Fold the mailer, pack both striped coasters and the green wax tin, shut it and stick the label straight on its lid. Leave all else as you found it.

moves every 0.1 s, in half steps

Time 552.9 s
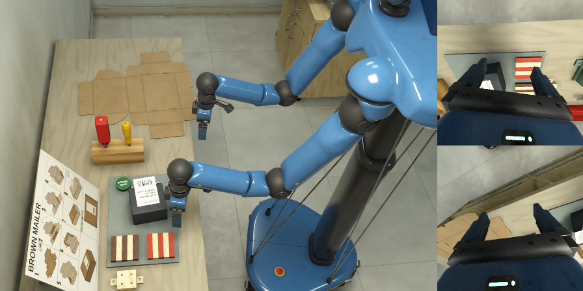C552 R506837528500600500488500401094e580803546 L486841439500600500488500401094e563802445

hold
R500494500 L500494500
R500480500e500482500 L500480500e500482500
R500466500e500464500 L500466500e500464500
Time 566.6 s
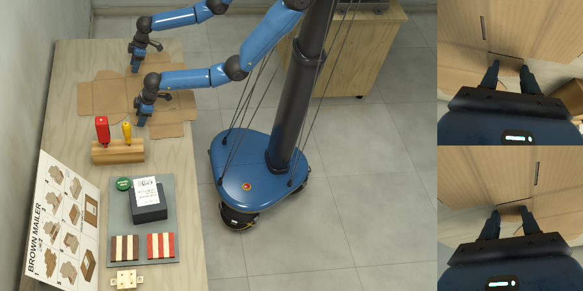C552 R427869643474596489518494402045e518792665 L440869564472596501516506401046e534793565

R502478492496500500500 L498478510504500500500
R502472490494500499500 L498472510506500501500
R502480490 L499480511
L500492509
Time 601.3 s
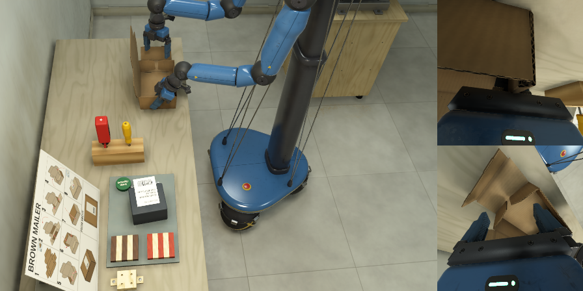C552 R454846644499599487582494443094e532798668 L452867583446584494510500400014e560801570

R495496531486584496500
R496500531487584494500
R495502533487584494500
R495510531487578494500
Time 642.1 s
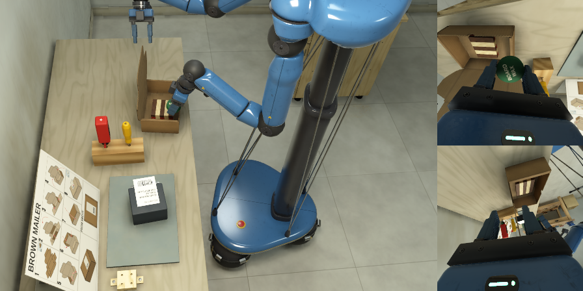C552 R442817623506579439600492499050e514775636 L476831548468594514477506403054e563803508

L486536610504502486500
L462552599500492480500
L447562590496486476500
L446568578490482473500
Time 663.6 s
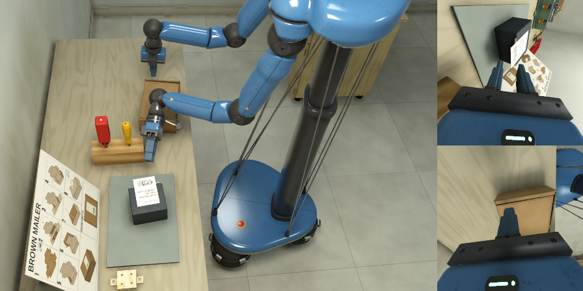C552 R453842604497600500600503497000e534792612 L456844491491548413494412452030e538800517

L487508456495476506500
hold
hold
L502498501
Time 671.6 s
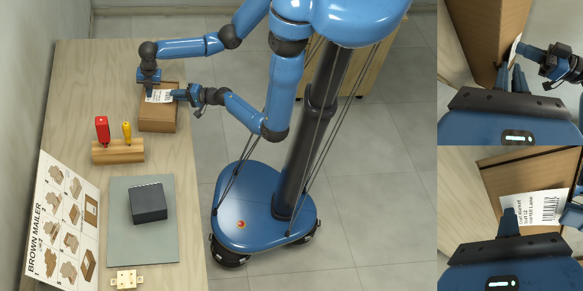C552 R450853584497600500600503497000e528788604 L473849583410532531467406501013e565802501

L522496499493498492500
R497508501 L537498502487498485500
R502496501 L546502502481498475500
R509486500 L547510502477498469500
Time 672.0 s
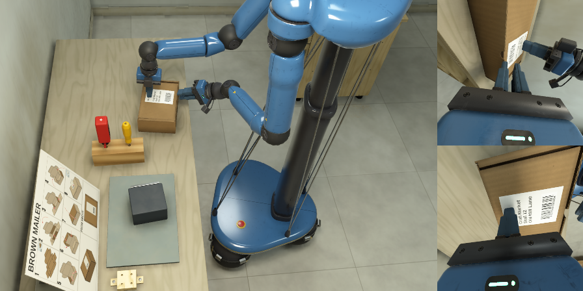C552 R450853584497600500600503497000e529788604 L481848583414544526457410509013e565802498

R531484499 L540528503484500468500
R554492499 L528544502490500473500
R547506500 L511544501494500484500
R526514501 L496534500
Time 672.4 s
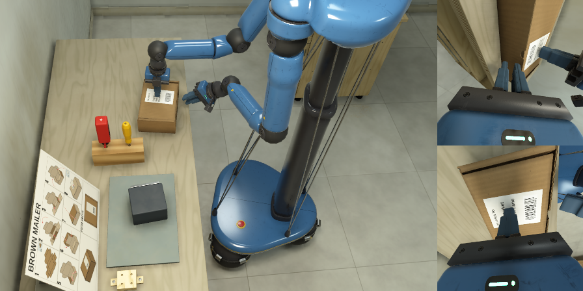C552 R459852584497600500600503497000e537793605 L487857583424562521440421517013e564802500

R509516500 L486522498
R504516500 L483512499
R516510499 L488506501
R534510498
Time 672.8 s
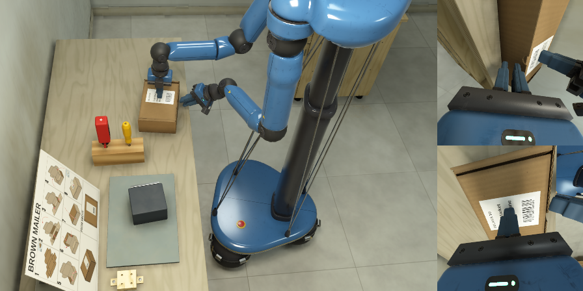C552 R461853584496600500600504497000e540794606 L484860583425562522440422517013e564802502

R549510499 L500498500
R558512499
R555512500
R547510500 L499498502
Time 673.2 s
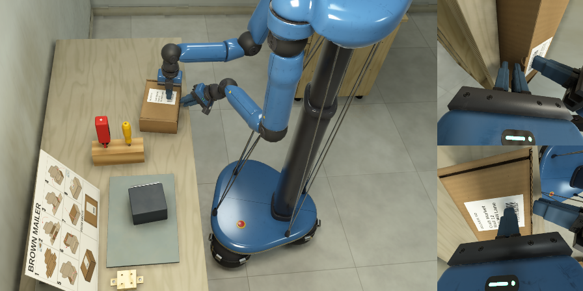C552 R471853584495600500600505497000e549798607 L485860583425562521440422517013e564802502

R530498501 L506494501
R514482502 L513488500
R500454504 L517470488
R496438509500500500540 L516448476500500500540
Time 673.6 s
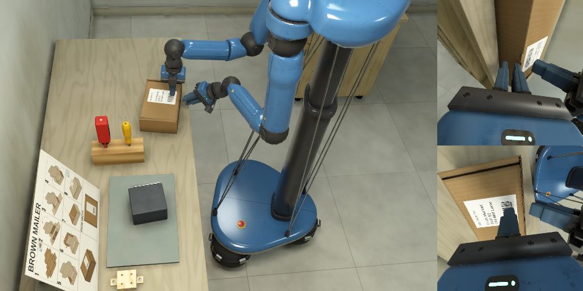C552 R474847585497600500600503497000e552799608 L487855581425562521440422517013e565802499

R495442524500500509540 L510432460500500500540
R493450543500500518540 L501424450499500502540
R490448559502500525540 L496424447499500502540
R486444567502500528540 L492432450500500500540
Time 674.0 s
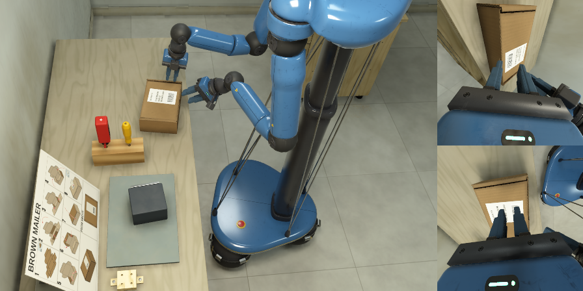C552 R472835595482598501598518497026e556800611 L488838571425562522440422517040e571800489

R488448563502500525540 L494460471500498500537
R491456551501500522537 L497488492
R495476529
R498492510
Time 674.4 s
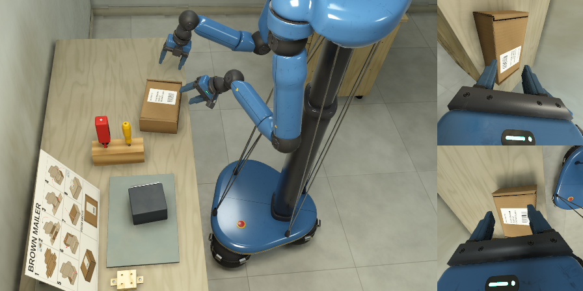C552 R470827604469595501595531497070e561801614 L487835568424562521440422517062e573799487

R498500499
hold
hold
hold
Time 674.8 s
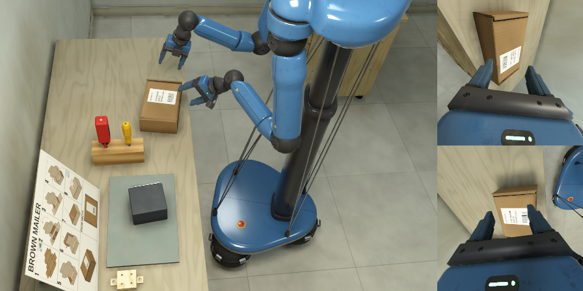C552 R470827604470595501595530497070e561801614 L487835568424562521440421517070e573799487

hold
L500500500
hold
hold
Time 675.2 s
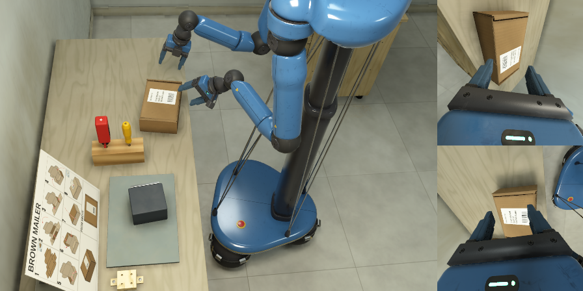C552 R470827604470595501595530497070e561801614 L487835568424562521440421517070e573799487

hold
hold
hold
hold
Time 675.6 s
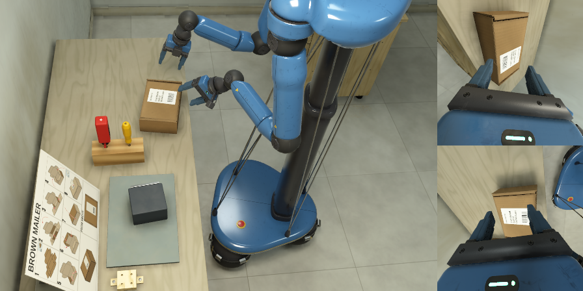C552 R470827604470595501595530497070e561801614 L487835568424562521440421517070e573799487

done
